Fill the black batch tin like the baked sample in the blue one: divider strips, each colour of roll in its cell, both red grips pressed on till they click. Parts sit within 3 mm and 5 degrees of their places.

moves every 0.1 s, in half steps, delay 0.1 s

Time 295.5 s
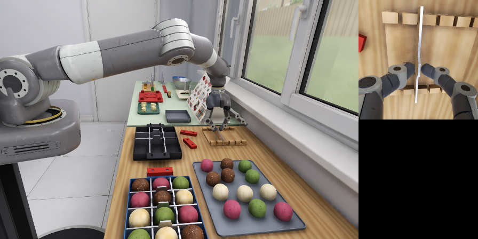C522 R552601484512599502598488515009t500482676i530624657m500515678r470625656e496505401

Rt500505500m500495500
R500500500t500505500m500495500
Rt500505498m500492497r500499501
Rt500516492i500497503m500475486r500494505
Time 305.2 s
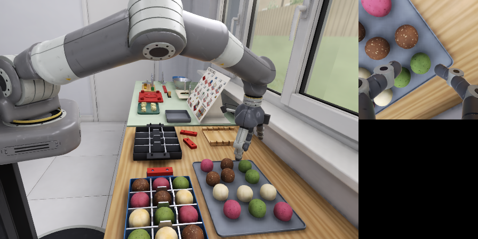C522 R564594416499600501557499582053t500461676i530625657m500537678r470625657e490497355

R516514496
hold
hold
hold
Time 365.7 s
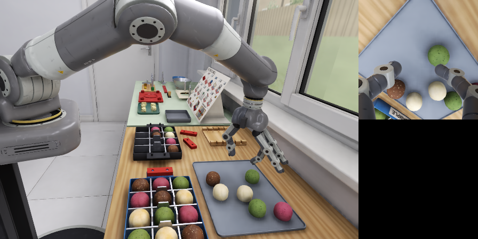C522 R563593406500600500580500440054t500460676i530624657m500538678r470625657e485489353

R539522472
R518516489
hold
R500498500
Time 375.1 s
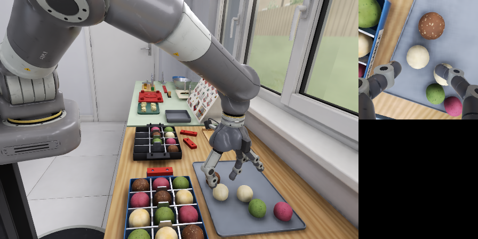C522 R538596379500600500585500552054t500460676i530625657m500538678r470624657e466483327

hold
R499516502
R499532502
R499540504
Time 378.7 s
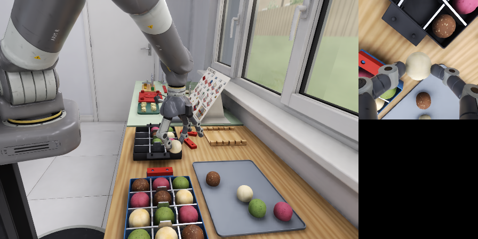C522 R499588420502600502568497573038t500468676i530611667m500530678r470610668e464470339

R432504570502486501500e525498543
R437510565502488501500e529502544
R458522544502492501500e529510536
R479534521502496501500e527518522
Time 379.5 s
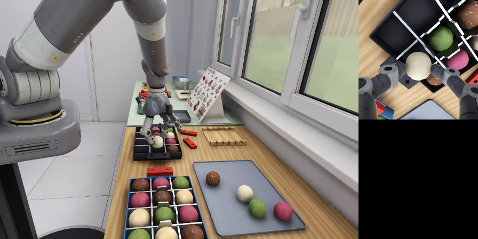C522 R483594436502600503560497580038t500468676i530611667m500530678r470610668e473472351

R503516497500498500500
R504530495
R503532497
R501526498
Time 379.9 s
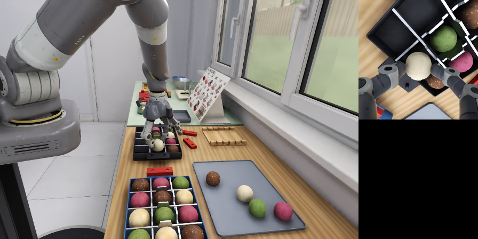C522 R484599435502600503559497581038t500468676i530611667m500530678r470610668e474473352

R500516500
hold
R500504500500500500500
Rt500502500
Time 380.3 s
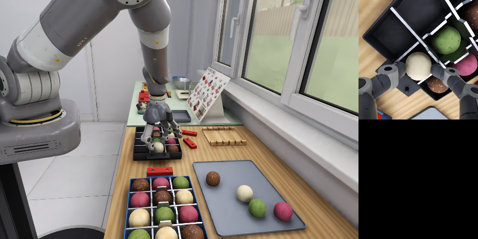C522 R484601435502600502559497581038t500468675i530611667m500530678r470610668e476474353

Rt500501500m500499500
Rt500499500m500501500
R500498500
R500492500
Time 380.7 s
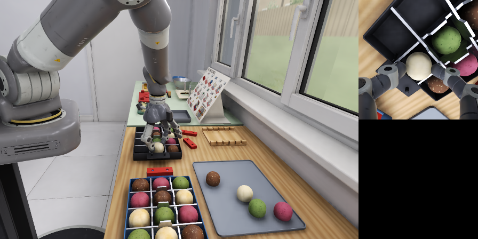C522 R484601435501600502559497581040t500468675i530611667m500531678r470610668e476474353

R500492500i500503498r500503498
Ri500508495r500508494
Rt500499500i500510493r500510493
Rt500499501i500508493r500509494
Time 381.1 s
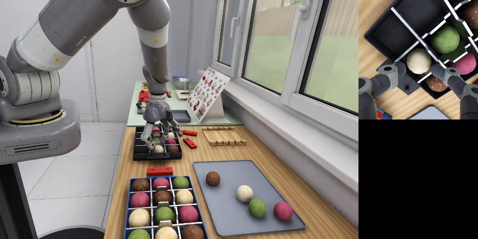C522 R484600435502600503559497581040t500468675i530619662m500531678r470617663e475474353

R501494498i500505495r500506495
R506474495i500504496m500501500r500504497e485492485
R516456488t500495500i500505496m500505500r500502498e474484476
R544464465t500494500m500507500r500505496e473490465
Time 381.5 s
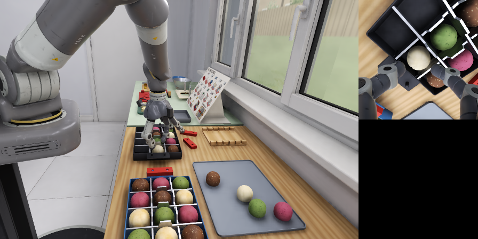C522 R485596434502600503559497581041t500467676i530619662m500531678r470621660e474473351

R568484445t500494500i500505496r500503497e477502458
R582496434498500501500m500503500e483510460
R584498433e487514465
R583500435e492514471
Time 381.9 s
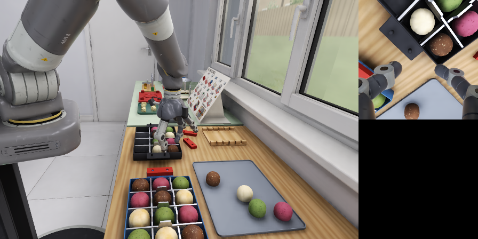C522 R502592421501600502559498581053t500461676i530623658m500537678r470625657e468473341

R584502433i500502498e495514476
R586500433498502499500e498516479
R583500435e503518484
R582500434498500499500e506518487
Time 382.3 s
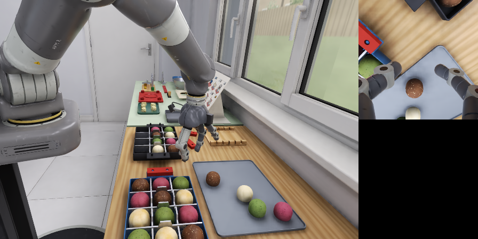C522 R518592408501600502559498581054t500461676i530623659m500537678r470625657e467476336

R578502437e509520490
R559514453498500499500e512522495
R538524469e515522498
R518516487
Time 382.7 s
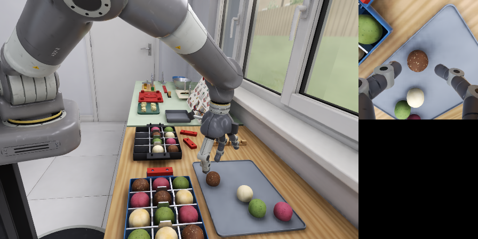C522 R533595396500600501559499581054t500461676i530623659m500537678r470625657e469481333

hold
R500500500
hold
R500504500
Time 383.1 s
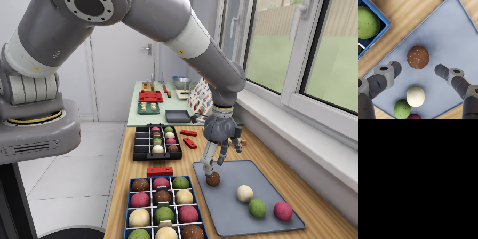C522 R535596395500600501559499581054t500461676i530623659m500537678r470625657e470483333

R499516502
R499532502
R499538502
R499534502
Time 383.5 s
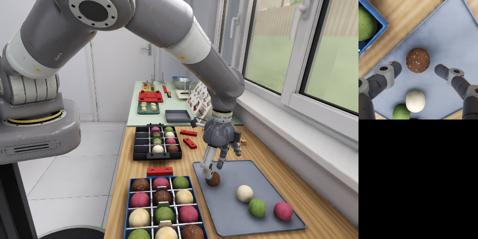C522 R535602395500600501559499581054t500461676i530623659m500537678r470625657e472485334

R499520502
hold
R498500499
Rt500504500i500502498m500496500
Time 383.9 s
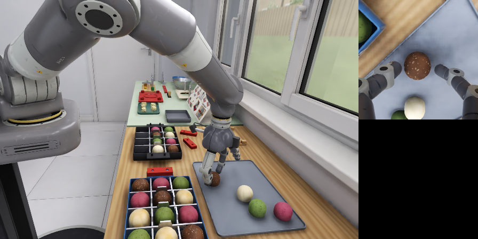C522 R535604395500600501559499581054t500461676i530623659m500537678r470625657e474487334

Rt500512500m500488500
Rt500512500
Rt500512500m500488500
Rt500501499i500502498m500498499r500499501
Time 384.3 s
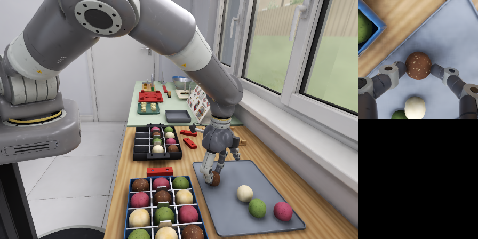C522 R534604395500600501559499581038t500469676i530622659m500530678r470625657e473486334

Rt500501499i500499500m500496499r500494505
Ri500498502m500496498r500493506
Rt500504499i500498502m500494499r500493506
Ri500499500r500492506
hold
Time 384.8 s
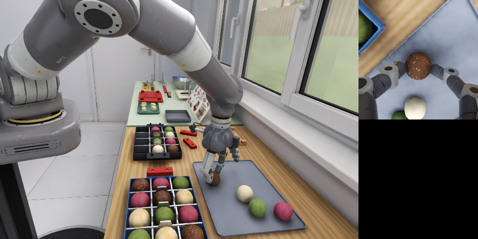C522 R534604395501600501559499581038t500468676i530618663m500529678r470619662e473486334

Ri500499501r500495503
R500496500i500494504r500497502
R500474500e492490500
R500450500i500497502e482476499
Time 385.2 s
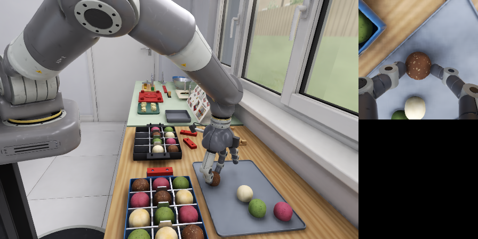C522 R534604395500600501559499581037t500468676i530616664m500529678r470612667e473486334

R494434505i500498501r500499501e476464503
R485432516e477462508
R464452544e485468515
R443478567e496476520
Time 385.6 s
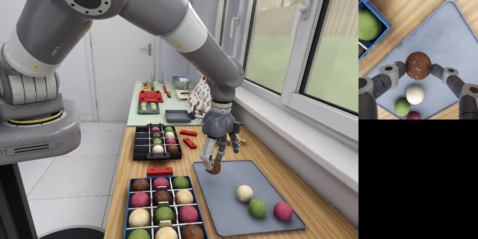C522 R533591397501600501559499581037t500468676i530611668m500529678r470611668e468479334

R431494580500500500500e505480526
R429498581e508484529
R428500583e511488532
R429500581e515490535
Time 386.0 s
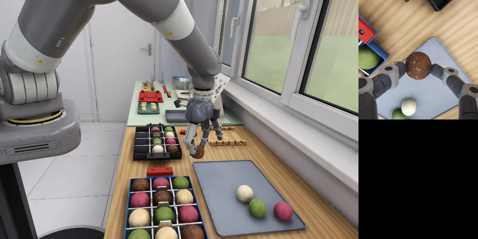C522 R519588413501600500559499581037t500468676i530610668m500529678r470611668e468474340

R429498581502500501500e516490540
R429500581e519492543
R428500583e522496548
R431500582502500501500e522496552
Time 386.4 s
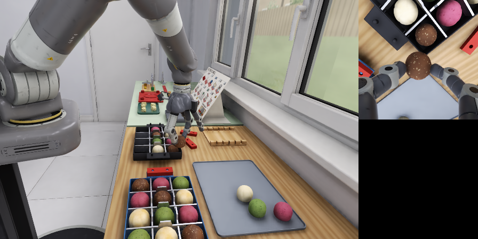C522 R501588433502600501559498580037t500468676i530610668m500529678r470611668e473472352

R429500581e523498559
R429498581e522500562
R429498581e520500566
R431498582502500501500e519502572
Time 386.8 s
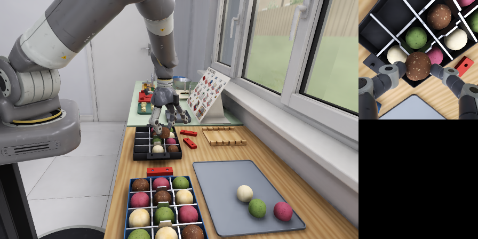C522 R487588449502600501559498580037t500468676i530610668m500529678r470611668e477471363

R431500582e518504576
R429500581e517506580
R429502581e512508582
R435508575502500499500e508512579
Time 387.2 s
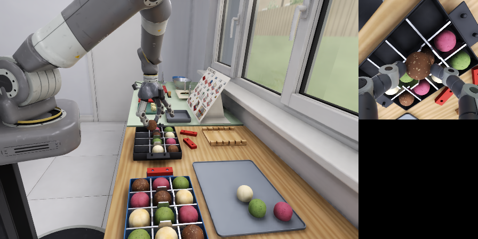C522 R470588469502600501560498580037t500468676i530610668m500529678r470611668e481472385

R454524551
R476536526
R491526510
hold
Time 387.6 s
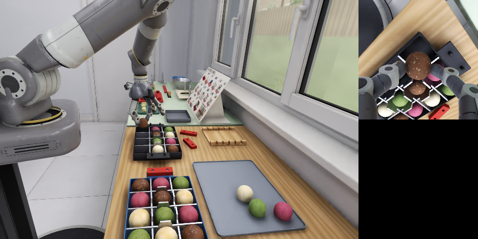C522 R462593479503600501560497580037t500468676i530610668m500529678r470611668e483475395

hold
hold
R501506498502494501500
R501514498501490502500
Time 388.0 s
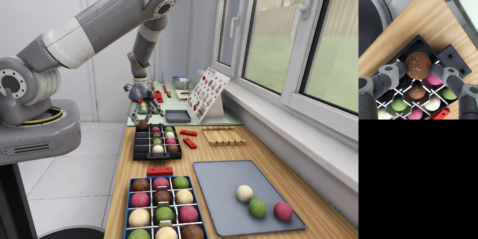C522 R461594479503600502560497580037t500468676i530610668m500529678r470611668e483476396

R501520498501492502500
R500522500502496501500
R498524499
R500520500
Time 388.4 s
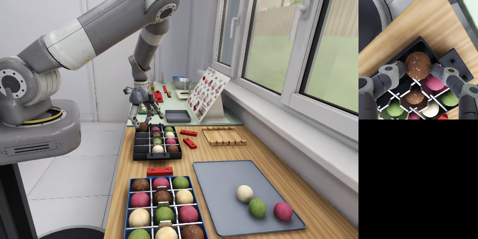C522 R461599479501600503555496583037t500468676i530610668m500529678r470611668e485479396

R502512501
hold
hold
Rt500502500m500495499
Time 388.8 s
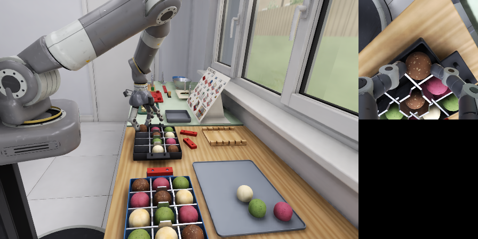C522 R461601479501600503555497583037t500469676i530610668m500529679r470611668e485479397

Rt500501500m500498500
Rt500499500m500501500
Rt500498500m500502500
R500504500t500497500
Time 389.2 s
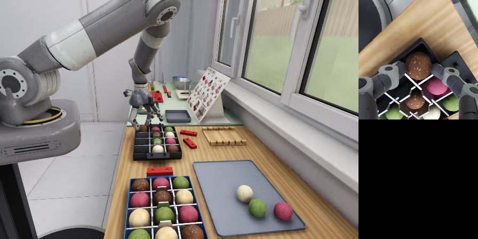C522 R461601479501600503555497583039t500469676i530610668m500531679r470611668e485479397

Rm500502500
hold
R500498500
R500492500t500497501
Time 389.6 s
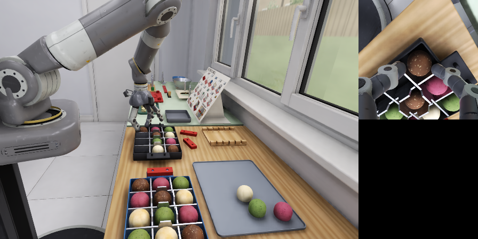C522 R461601479501600503555497583041t500468675i530610668m500532679r470611668e485479397

Rt500498501i500503498r500502498
R501496498t500499500i500508494m500500499r500508494
Rt500501500i500511492r500511492
Rt500501500i500510493r500510492
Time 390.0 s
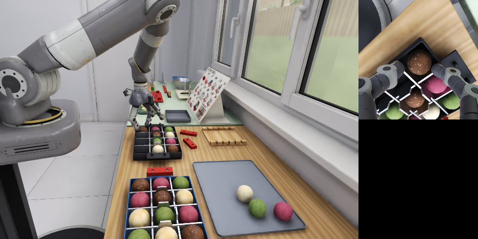C522 R461600479501600504555496583043t500465676i530615665m500532678r470615665e485478396

R502496501i500507495m500499500r500506495
R506474493i500504497r500504497e497492482
R517454484t500495500m500504500
R541462458t500494500m500506500r500501499
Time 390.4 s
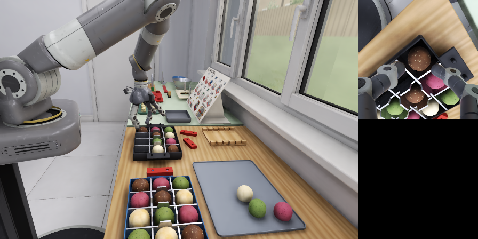C522 R463594478502600504555496583043t500466676i530624658m500532678r470625657e484476392

R566484436
R577498422498500501500i500501499r500502498e495496415
R580500419e493500417
R579500421r500504496e487500421
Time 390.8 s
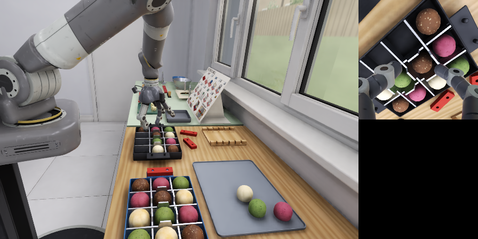C522 R476592464501600503555497583053t500461676i530624658m500537678r470622660e482474379

R579500423e485498429
R579500423e483500435
R579500423498500499500i500502498r500504496e482502439
R579500421r500503497e483504445
